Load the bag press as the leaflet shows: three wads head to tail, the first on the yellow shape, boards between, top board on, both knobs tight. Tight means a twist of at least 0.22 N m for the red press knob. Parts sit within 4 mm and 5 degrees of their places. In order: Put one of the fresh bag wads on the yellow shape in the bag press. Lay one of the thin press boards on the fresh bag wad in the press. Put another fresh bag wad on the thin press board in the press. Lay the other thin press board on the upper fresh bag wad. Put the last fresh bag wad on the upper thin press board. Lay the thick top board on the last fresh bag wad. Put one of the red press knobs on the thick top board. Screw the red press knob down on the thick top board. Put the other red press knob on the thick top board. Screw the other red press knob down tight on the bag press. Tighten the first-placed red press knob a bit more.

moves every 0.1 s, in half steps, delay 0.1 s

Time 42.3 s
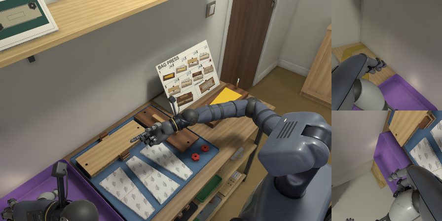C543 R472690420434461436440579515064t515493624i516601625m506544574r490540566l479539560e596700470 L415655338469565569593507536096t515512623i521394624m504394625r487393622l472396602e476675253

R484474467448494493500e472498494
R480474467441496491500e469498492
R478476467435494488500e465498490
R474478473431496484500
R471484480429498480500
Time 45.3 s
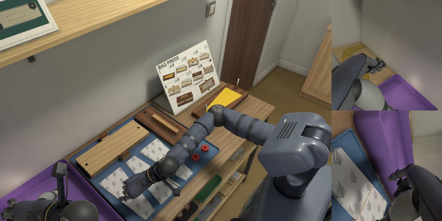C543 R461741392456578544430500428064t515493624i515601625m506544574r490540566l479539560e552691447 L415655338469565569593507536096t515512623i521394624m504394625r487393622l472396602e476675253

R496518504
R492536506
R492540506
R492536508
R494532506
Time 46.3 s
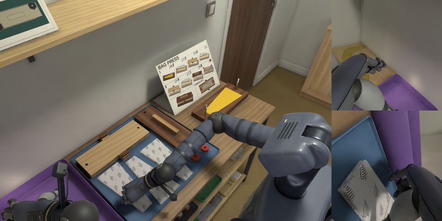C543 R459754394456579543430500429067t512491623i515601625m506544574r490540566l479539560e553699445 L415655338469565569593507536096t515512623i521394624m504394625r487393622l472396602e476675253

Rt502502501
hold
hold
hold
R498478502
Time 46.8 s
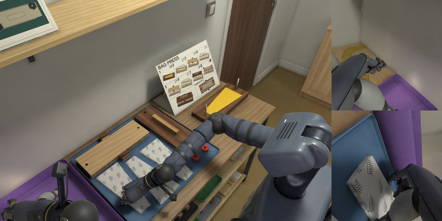C543 R459755394456579543430500428064t515493625i515601625m506544574r490540566l479539560e553700445 L415655338469565569593507536096t515512623i521394624m504394625r487393622l472396602e476675253

R496458506
R489466519
R482488531500502500500
R482510529
R487522517
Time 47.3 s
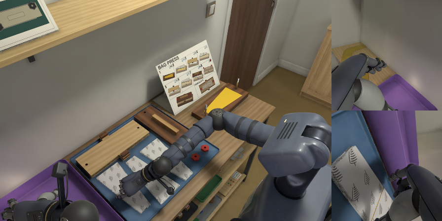C543 R455750399456579543429499429064t515494625i515601625m506544574r490540566l479539560e553696447 L415655338469565569593507536096t515512623i521394624m504394625r487393622l472396602e476675253

R492528508
R494526506
R498516502
hold
R500500500
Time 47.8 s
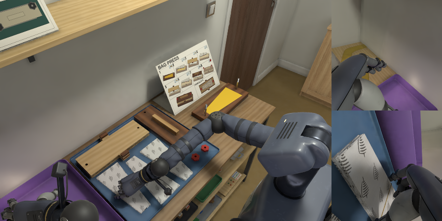C543 R454755401456579543430500429064t515494625i515601625m506544574r490540566l479539560e553699446 L415655338469565569593507536096t515512623i521394624m504394625r487393622l472396602e476675253

hold
Rt499503500i500495500
Rt499504500i500494500
Ri500495500
Rt500504500i500495500
Rt500502501
Rt500508501i500491501m500500498r500501499l500501499
Rt501515502i501486502m500500497r500500497l501500497
Rt501517501i501484501m500500497l501500497
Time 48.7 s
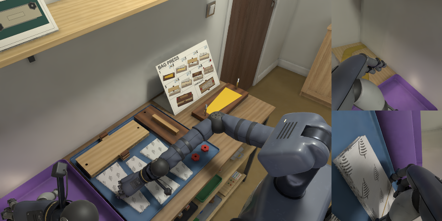C543 R454756401456579543430500429056t515497625i515593625m506544573r490540565l479539559e553699446 L415655338469565569593507536096t515512623i521394624m504394625r487393622l472396602e476675253

R500498500i501484501m500500497r500500497l501500497
R500484500m500500497r500500497l501500497
R500466500t500515501m500500497e496470506
R500444500m500500497r500500497l500500498
R502424500
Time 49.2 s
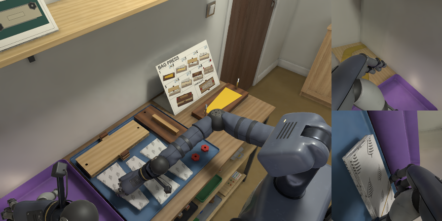C543 R454750401456579543430500429052t516500625i515591626m506544568r490540561l479539555e552696446 L415655338469565569593507536096t515512623i521394624m504394625r487393622l472396602e476675253

R502414500m500500497r500501497l500500498
R500418500
R500434500m500500497l500501498
R500456500
R500478500m500501498r500501499
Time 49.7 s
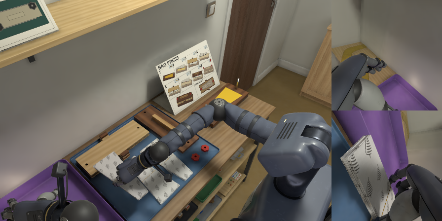C543 R454731401456579543430499429051t515501625i515590626m506544565r490540557l479540552e552684449 L415655338469565569593507536096t515512623i521394624m504394625r487393622l472396602e476675253

R500492500
Rr500501499l500501499
hold
R502498504
R511488519500504500500r499502499l500501500
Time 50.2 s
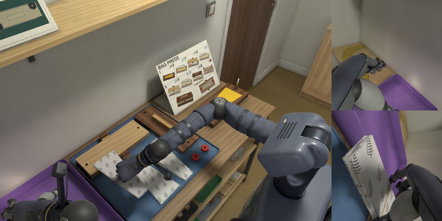C543 R454728401456579543429500429051t515501625i515590626m506545563r490541556l478541551e552682449 L415655338469565569593507536096t515512623i521394624m504394625r487393622l472396602e475675253

R522474537500510500500e521478523
R533460558500516500500e532468530
R542450572500520500500
R545448578500522500500
R545446580500522500500
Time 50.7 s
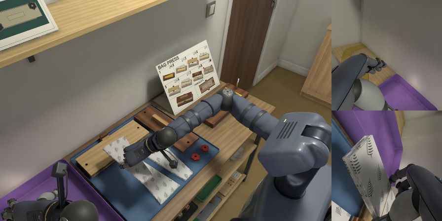C543 R461720413461579548422499437051t515501625i515590626m506545563r490543556l478542551e560676456 L415655338469565569593507536096t515512623i521394624m504394625r487393622l472396602e476675253

R545446580502522498500
R545446578500522498500e552464527
R545444578500522500500e554464525
R547446579500522500500e555470523
R545446580500522498500
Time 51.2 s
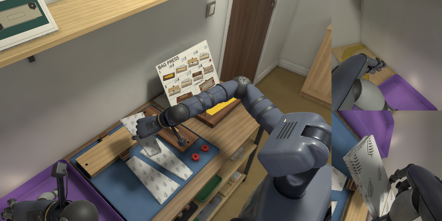C543 R475704438473579555410499457051t515501625i515590626m506545563r490543556l478542551e575668465 L415655338469565569593507536096t515512623i521394624m504394625r487393622l472396602e476675253

R545446580502522498500
R545444580502522500500 L500500500
R545446580500522500500
R545446580500522500500
R545446580500522500500e542476506
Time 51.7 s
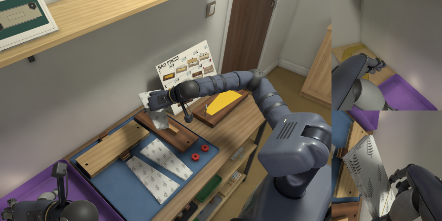C543 R488689460485579560403499477051t515501625i515590626m506545563r490543556l478542551e590662469 L415655338469565569593507536096t515512623i521394624m504394625r487393622l472396602e476675253

R549454579500524498500e540478504
R555462579502524498500e544488505
R563478581502524500500e550498507
R569496578500526500500e554504507
R572516570500526500500
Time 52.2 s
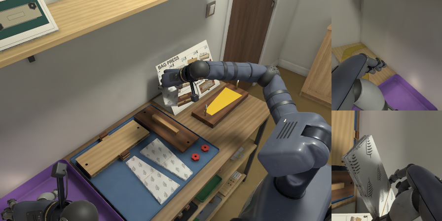C543 R502679481498579562400500497051t515501625i515590626m506545563r490543556l478542551e603658471 L415655338469565569593507536096t515512623i521394624m504394625r487393622l472396602e476675253

R576530564500524500500
R576542560500524500500
R575548556502524500500
R575550554500522498500
R577548556500522498500e558518495
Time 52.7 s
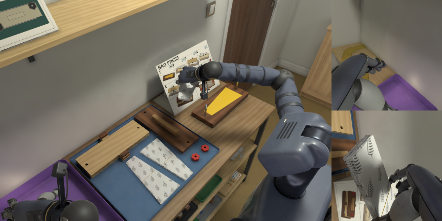C543 R526689500513579560403499523051t515501625i515590626m506545563r490543556l478542551e620665473 L415655338469565569593507536096t515512623i521394624m504394625r487393622l472396602e476675253

R577548556500524500500
R575546554500524500500
R575548554500522500500
R575550556502522500500
R575548556502522500500
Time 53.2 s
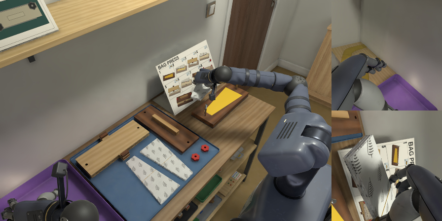C543 R546702514525579556409499542051t515501625i515590626m506545563r490543556l478542551e635672470 L415655338469565569593507536096t515512623i521394624m504394625r487393622l472396602e476675253

R575548556500522500500
R575550556500522500500
R573552554500522500500
R569562550500520498500
R561572543500518500500
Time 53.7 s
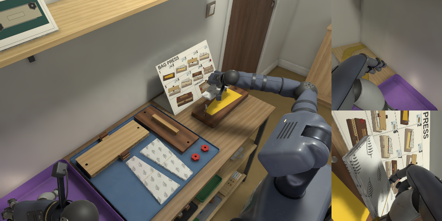C543 R569718531537579548421499562051t515501625i515590626m506545563r490543556l478542551e646677467 L415655338469565569593507536096t515512623i521394624m504394625r487393622l472396602e476675253

R542582530502514500500
R521584517e498508504
R506570506500502500500e492504504
R500546500
R500524498
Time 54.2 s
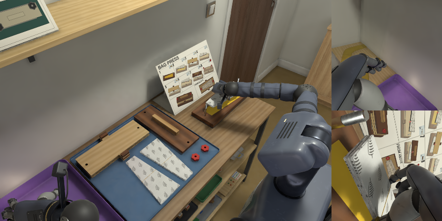C543 R577737536541579545427499568051t515501625i515590626m506545563r490543556l478542551e647680466 L415655338469565569593507536096t515512623i521394624m504394625r487393622l472396602e476675253

hold
hold
hold
R500514500
R500530502
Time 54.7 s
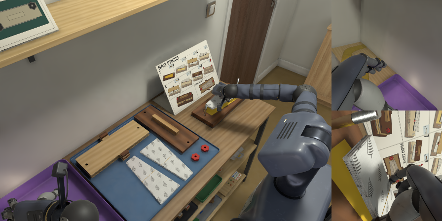C543 R577740536541579545427499568051t515501625i515590626m506545563r490543556l478542551e647681466 L415655338469565569593507536096t515512623i521394624m504394625r487393622l472396602e476675253

R500534502
R500528502
R500516500
R500504500
hold
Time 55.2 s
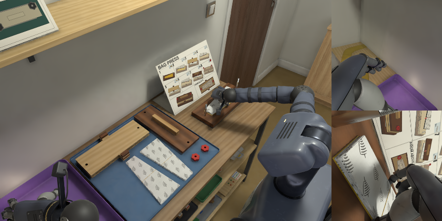C543 R577748537541579545427499568051t515501625i515590626m506545563r490543556l478542551e645682467 L415655338469565569593507536096t515512623i521394624m504394625r487393622l472396602e476675253

hold
R498500498
R496500494500502500500
hold
R498498498
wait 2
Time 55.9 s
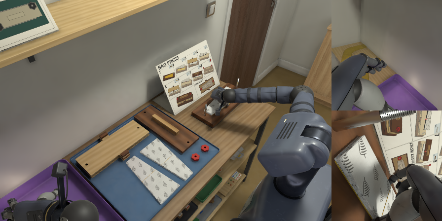C543 R577748536542579545427499569051t515501625i515590626m506545563r490543556l478542551e644682467 L415655338469565569593507536096t515512623i521394624m504394625r487393622l472396602e476675253

Rt500511500i501490500
Rt500504500i500497500
R500500500t500499500i500501500
Rt500498500i500502500
Rt500497501i500503501
Rt500496500i500504500
Rt500494499i500507499m500499505r500498504l501498503
Ri500507499m500500506l500499503
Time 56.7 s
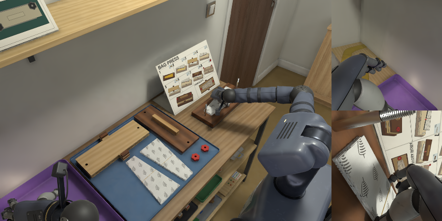C543 R577748536542579545427499569059t515496625i515595626m506545563r490543556l478542551e644682467 L415655338469565569593507536096t515512623i521394624m504394625r487393622l472396602e476675253

Rm500500506r500498507l500499504
Rm500500506r500500504l500499502
Rt500499500i500501500m500499505r500500503l501498504
Rt500499500m500499504r500500502
R500496500r500500502l501499503
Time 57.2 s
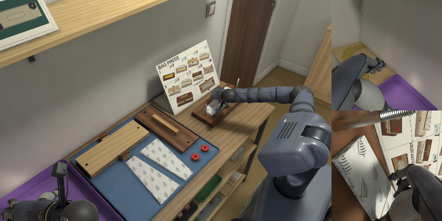C543 R577748536542579545427499569066t515492624i515602625m506544573r490541563l478539557e644682467 L415655338469565569593507536096t515512623i521394624m504394625r487393622l472396602e476675253

R500480500r500500502
R500458500r500500502l500500502
R498434496
R496418494r500499501
R496414494
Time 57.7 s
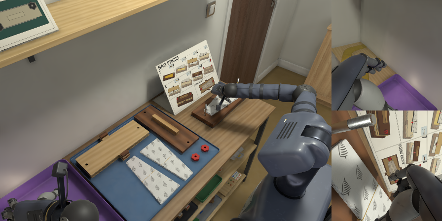C543 R576739536542579545427499569066t515491624i515602625m506543574r490541566l478539559e646681467 L415655338469565569593507536096t515512623i521394624m504394625r487393622l472396602e476675253

R496422496
R496440498
R498460498
R498480498
hold
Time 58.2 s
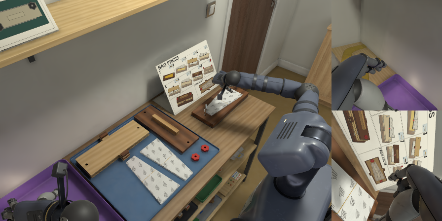C543 R575720535542579545427499569066t515491624i515602625m506543574r490540566l478539560e647678466 L415655338469565569593507536096t515512623i521394624m504394625r487393622l472396602e476675253

hold
hold
R500524500
R498548500e496502502
R498570500500500498500e492506506
R498582500e488510507
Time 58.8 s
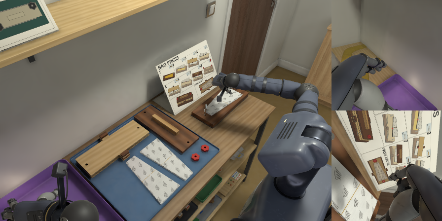C543 R575725535542579545427499569066t515491624i515602625m506543574r490540566l478539560e647678466 L415655338469565569593507536096t515512623i521394624m504394625r487393622l472396602e476675253

R500574500
R502556500
R504544502
R504534504
R504530506
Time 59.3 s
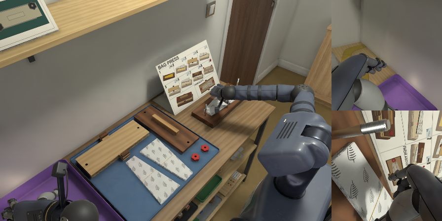C543 R575743535543579545427500569066t515491624i515602625m506543574r490540566l478539560e644681467 L415655338469565569593507536096t515512623i521394624m504394625r487393622l472396602e476675253

R506526506
R504516502
hold
hold
hold
